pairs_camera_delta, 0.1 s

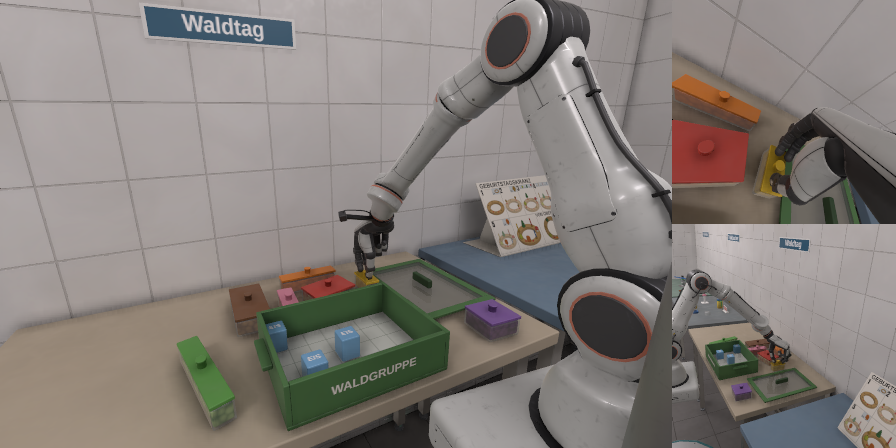R 93 138 972, 4 96 27, -17 -26 95, 31, tips 21 40 176, 34 92 178, 9 93 178, -14 57 94, -31 56 85. Base. Camera 1329, -3 -96 -27

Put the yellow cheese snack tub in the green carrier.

position x=+1 y=+2 z=+0 rotation rx=+0.0 ry=+0.0 rz=-0.1 thumb thumb_x=+0 thumb_y=-1 thumb_z=+0 index index_x=+0 index_y=+1 index_z=+0 middle middle_x=+0 middle_y=+0 middle_z=+0 ring ring_x=+0 ring_y=+0 ring_z=+0 little little_x=+1 little_y=+0 little_z=-1 | base forward=+0 left=+0 turn_left=+0.0
